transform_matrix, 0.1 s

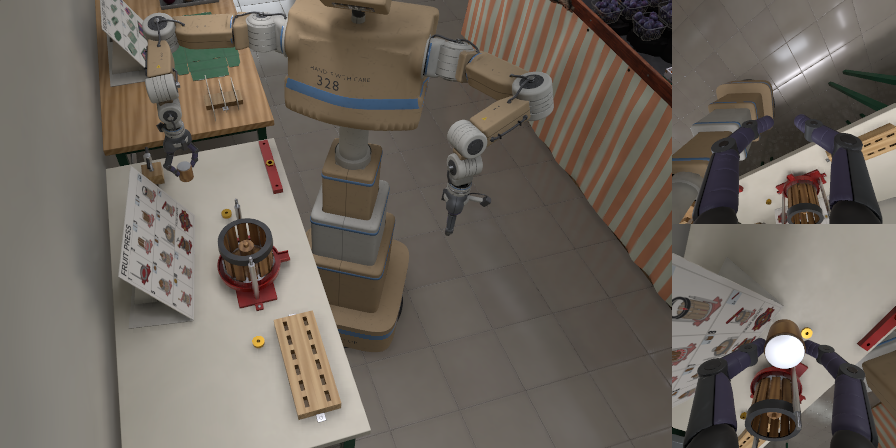R 288 -484 239, 1 -1 -100, -87 50 -1, 39, tips 0 -27 145, 0 28 146. L 377 351 312, 0 0 -100, 100 1 0, 24, tips 0 20 146, 0 -20 147. Base. Camera 1438 280 1537, -62 -15 -77, -24 97 1
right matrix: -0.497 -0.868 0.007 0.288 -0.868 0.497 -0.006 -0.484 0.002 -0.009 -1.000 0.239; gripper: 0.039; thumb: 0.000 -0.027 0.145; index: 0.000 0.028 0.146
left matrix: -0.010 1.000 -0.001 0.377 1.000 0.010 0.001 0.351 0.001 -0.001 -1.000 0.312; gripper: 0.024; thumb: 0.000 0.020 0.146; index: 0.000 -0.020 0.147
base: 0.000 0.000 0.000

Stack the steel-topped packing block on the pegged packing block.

right matrix: -0.498 -0.867 0.000 0.316 -0.867 0.498 0.001 -0.435 -0.001 0.001 -1.000 0.244; gripper: 0.024; thumb: 0.000 -0.006 0.138; index: 0.000 -0.004 0.133
left matrix: -0.010 1.000 -0.001 0.377 1.000 0.010 -0.002 0.351 -0.002 -0.001 -1.000 0.312
